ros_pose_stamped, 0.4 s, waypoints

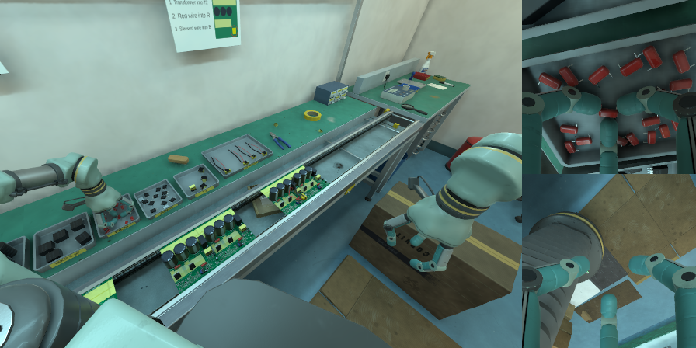R 418 -163 278, 1 0 -100, -12 -99 0, 46, tips 0 -30 146, 27 16 146, -27 15 147. L 295 691 73, 0 0 -100, 17 99 0, 18, tips 0 17 132, 15 -9 132, -15 -9 132. Base. Head 22 42. Camera 95 71 686, 69 26 -68, 38 -93 3
right_pose: {position: {x: 0.4178, y: -0.1627, z: 0.2785}, orientation: {x: -0.998, y: 0.062, z: -0.003, w: 0.000}}
right_gripper: {position: 0.0457}
right_thumb: {thumb_x: 0.0000, thumb_y: -0.0304, thumb_z: 0.1461}
right_index: {index_x: 0.0268, index_y: 0.0157, index_z: 0.1464}
right_middle: {middle_x: -0.0270, middle_y: 0.0155, middle_z: 0.1465}
left_pose: {position: {x: 0.2949, y: 0.6909, z: 0.0730}, orientation: {x: 0.086, y: 0.996, z: 0.000, w: 0.002}}
left_gripper: {position: 0.0181}
left_thumb: {thumb_x: 0.0000, thumb_y: 0.0170, thumb_z: 0.1322}
left_index: {index_x: 0.0149, index_y: -0.0085, index_z: 0.1322}
left_middle: {middle_x: -0.0146, middle_y: -0.0087, middle_z: 0.1321}
base: {forward: 0.0000, left: 0.0000, turn_left: 0.000}
head: {pan: 0.385, tilt: 0.734}

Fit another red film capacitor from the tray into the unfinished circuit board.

right_pose: {position: {x: 0.4173, y: -0.1618, z: 0.2786}, orientation: {x: -0.998, y: 0.062, z: -0.002, w: 0.000}}
right_gripper: {position: 0.0467}
right_thumb: {thumb_x: 0.0000, thumb_y: -0.0312, thumb_z: 0.1461}
right_index: {index_x: 0.0269, index_y: 0.0157, index_z: 0.1463}
right_middle: {middle_x: -0.0271, middle_y: 0.0163, middle_z: 0.1465}
left_pose: {position: {x: 0.2943, y: 0.6915, z: 0.0727}, orientation: {x: 0.090, y: 0.996, z: -0.001, w: -0.002}}
left_gripper: {position: 0.0095}
left_thumb: {thumb_x: 0.0000, thumb_y: 0.0130, thumb_z: 0.1332}
left_index: {index_x: 0.0109, index_y: -0.0065, index_z: 0.1332}
left_middle: {middle_x: -0.0106, middle_y: -0.0067, middle_z: 0.1331}
base: {forward: 0.0004, left: 0.0004, turn_left: 0.000}
head: {pan: 0.384, tilt: 0.734}
